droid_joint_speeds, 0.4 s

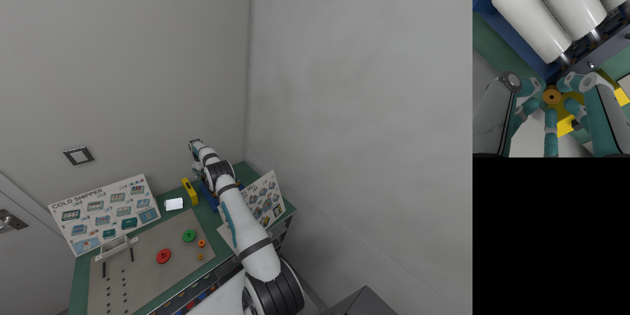R joints 7 69 41 -2 68 -91, 807 -107 157, 5 -5 -100, 10 99 -4, 36, tips 0 -25 146, 24 -8 146, 15 21 146, -16 21 146, -24 -8 146. Torso joints 745. Base. Camera 17 138 906, 67 -44 -60, -55 -83 0

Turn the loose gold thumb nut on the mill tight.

[0.01, 0.11, -0.26, 0.04, 0.23, -0.57, 0.78, 0.000, 0.000, 0.000, 0.000, 0.000, 0.000, 0.000, 0.000, 0.000, 0.000, 0.000, 0.000, 0.000, 0.000, 0.000, 0.000, 0.000, 0.000, 0.000]
